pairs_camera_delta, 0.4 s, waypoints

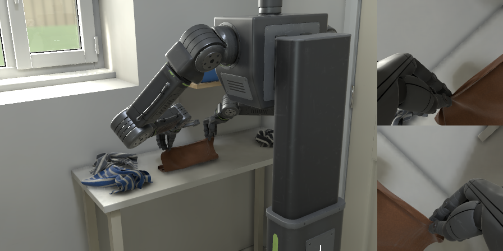R 82 49 1667, -7 91 41, -56 -38 74, 0, tips 13 35 105, 18 42 105, 3 40 106, -10 38 102, -23 40 92. L -77 83 1574, -4 90 44, 49 40 -78, 0, tips 14 -35 105, 18 -44 106, 2 -39 105, -10 -38 102, -23 -40 92. Base. Camera 1420, -3 -96 -29

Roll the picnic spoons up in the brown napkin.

R: position x=-9 y=+5 z=+18 rotation rx=-0.4 ry=+0.2 rz=-0.4 thumb thumb_x=+6 thumb_y=+37 thumb_z=-24 index index_x=-3 index_y=-21 index_z=-11 middle middle_x=+1 middle_y=-12 middle_z=-7 ring ring_x=+0 ring_y=+1 ring_z=+0 little little_x=+0 little_y=+0 little_z=+0 | L: position x=-9 y=+6 z=+17 rotation rx=-1.1 ry=+0.2 rz=-0.3 thumb thumb_x=+5 thumb_y=-38 thumb_z=-24 index index_x=-3 index_y=+25 index_z=-13 middle middle_x=+2 middle_y=+9 middle_z=-6 ring ring_x=+0 ring_y=+0 ring_z=+0 little little_x=+0 little_y=+0 little_z=+0
